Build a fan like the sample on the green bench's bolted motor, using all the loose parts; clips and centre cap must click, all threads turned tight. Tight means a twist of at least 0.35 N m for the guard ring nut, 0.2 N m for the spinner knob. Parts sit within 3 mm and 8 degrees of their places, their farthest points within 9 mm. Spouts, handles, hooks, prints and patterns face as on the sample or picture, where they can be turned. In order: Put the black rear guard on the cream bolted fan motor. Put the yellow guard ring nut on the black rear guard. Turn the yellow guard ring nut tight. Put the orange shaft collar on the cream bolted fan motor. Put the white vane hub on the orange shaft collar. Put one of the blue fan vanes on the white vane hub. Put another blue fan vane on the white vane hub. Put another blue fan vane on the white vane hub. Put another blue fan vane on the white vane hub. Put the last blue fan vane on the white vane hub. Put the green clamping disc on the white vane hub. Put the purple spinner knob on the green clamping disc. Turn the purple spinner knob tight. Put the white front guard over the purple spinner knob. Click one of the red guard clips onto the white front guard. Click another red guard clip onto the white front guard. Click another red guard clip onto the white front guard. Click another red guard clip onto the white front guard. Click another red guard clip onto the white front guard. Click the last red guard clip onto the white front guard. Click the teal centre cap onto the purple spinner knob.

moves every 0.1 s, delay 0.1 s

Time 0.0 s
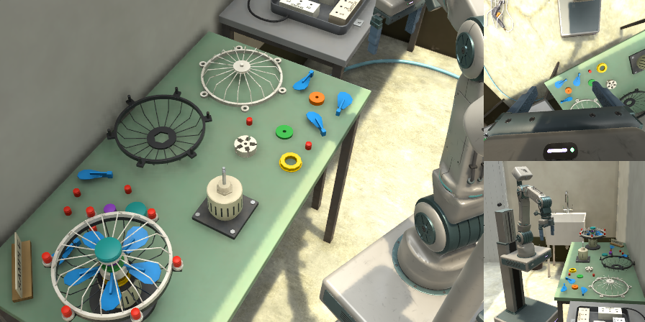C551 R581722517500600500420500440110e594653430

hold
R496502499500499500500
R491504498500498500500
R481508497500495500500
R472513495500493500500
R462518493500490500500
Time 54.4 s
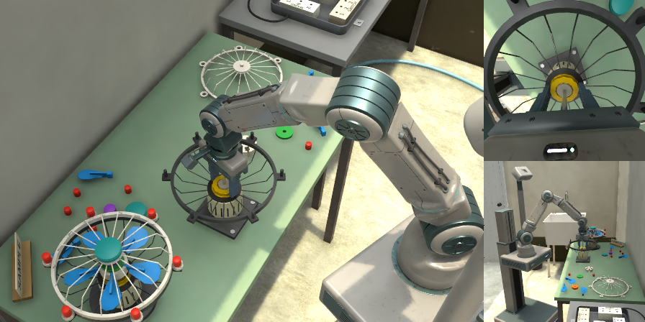C551 R486779458500600501432499573054e543669415

hold
R501499500500506500500
R501499500500516500500
R501499500499525500500
R502499501500528500500
R502500500500524500500
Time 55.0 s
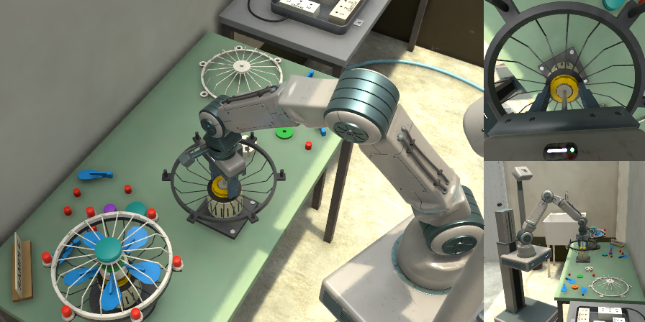C551 R486779458500600500443500582055e543669414

R501500499500515500494
hold
hold
hold
hold
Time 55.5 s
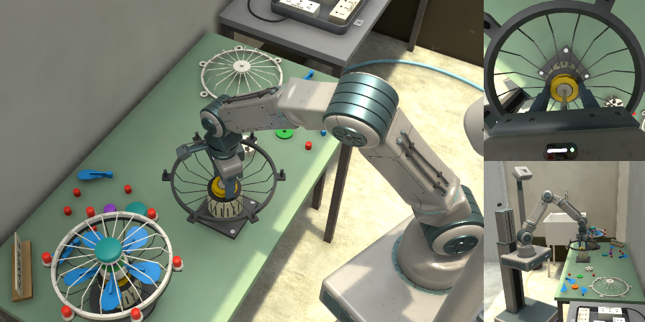C551 R486779458499600500459499591055e542670412

R501500500500503499510
hold
R500500500500501500500
hold
hold
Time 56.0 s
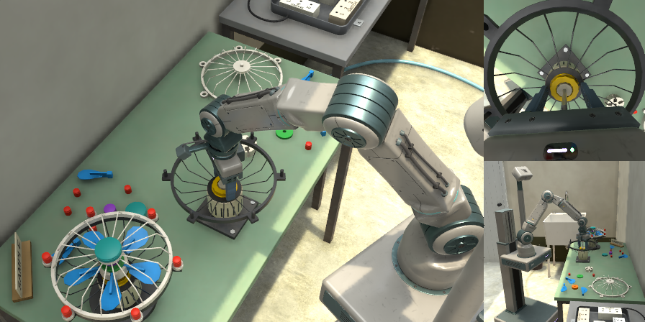C551 R486779458500600500461500592065e542670412

hold
R500493500
R501486502
R507477510500497500500
R513472520500493500500
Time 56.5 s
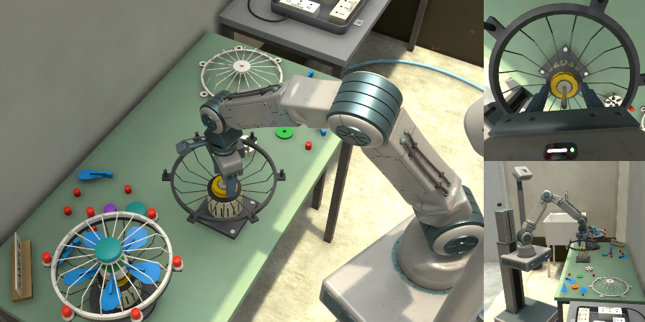C551 R486775459500600500461500592065e544669412

R521470532500490500500
R526472539500487500500
R529476544500485500500
R530481545500485500496
R530492546500485500500
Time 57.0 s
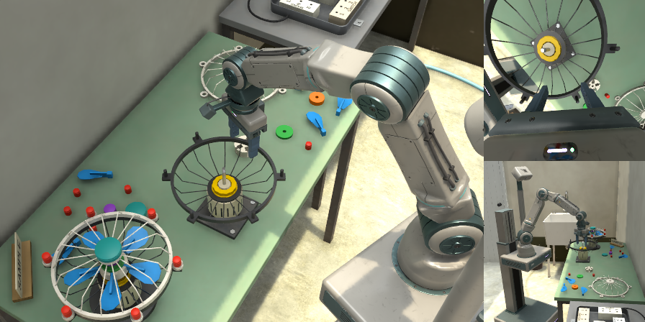C551 R499761477500600501442499581063e553663419

R531502547500484499500
R530512547500484499500
R529518546500485500500
R529523544500485500500
R530524544500485500500
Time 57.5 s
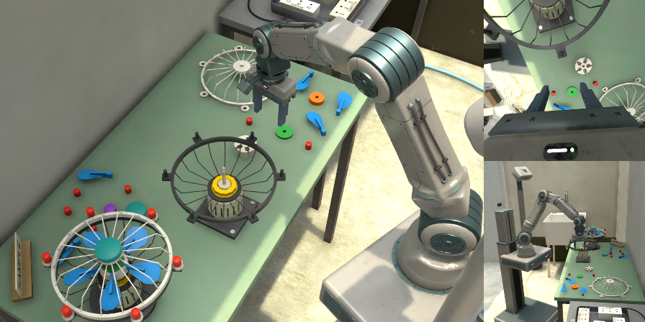C551 R515765502500600500422500562061e554664433

R529525543501485500500
R529524543501486500500e495516533
R528524544500486500500e496518535
R528524544500485500500
R529525544500485500500
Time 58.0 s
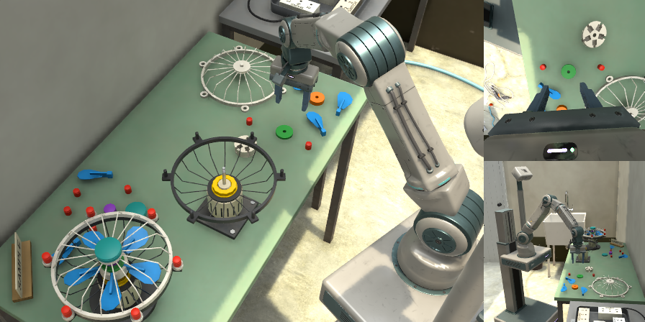C551 R530778524501600500408501539061e552672451

R529524543501485500500
R529524544501485500500
R528524543501486500500
R526524539500487500500
R522522533500489500500
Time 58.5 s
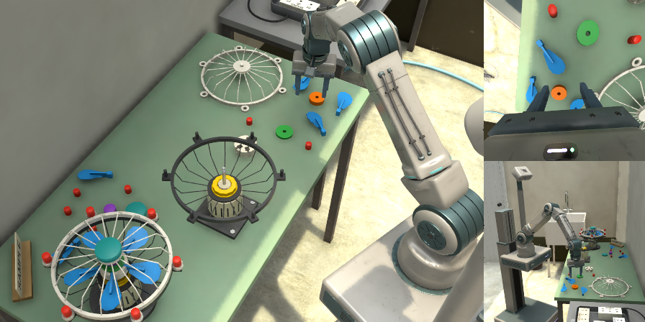C551 R545791547501600500401501513061e556684471

R513518520500493501500
R505515508
R501508501
hold
hold
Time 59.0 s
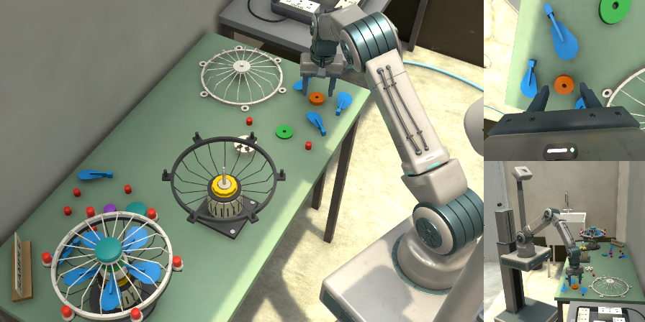C551 R550799554500600500400500505061e559692481

hold
R500503500501499500500
R500507500
R500510500500499500500
R501511500
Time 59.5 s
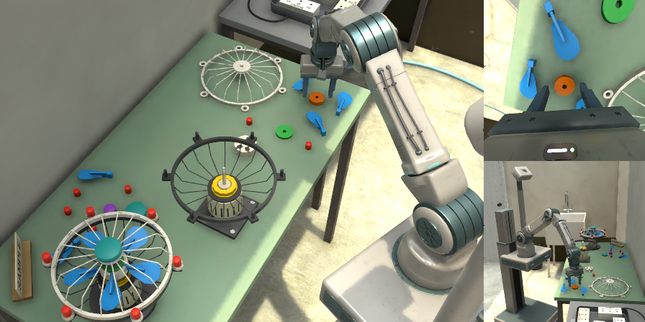C551 R550801554500600501400500504061e559692481

R501510500500499500500
R500508500
hold
hold
R500500500500500500460
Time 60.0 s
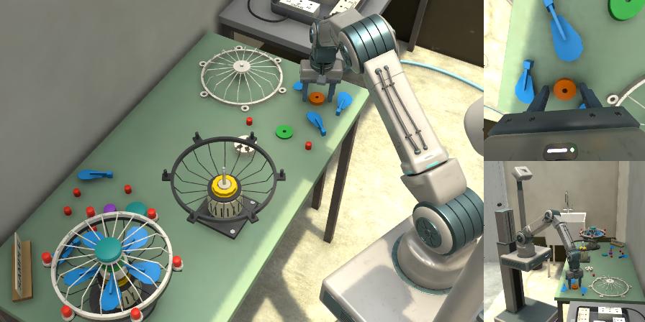C551 R550805554500600500400500503061e559695483

R500500500500500500460
R500500500500500500460
R500500500500500500490
R500499500500500500490
R500494500500500500490
R499487498
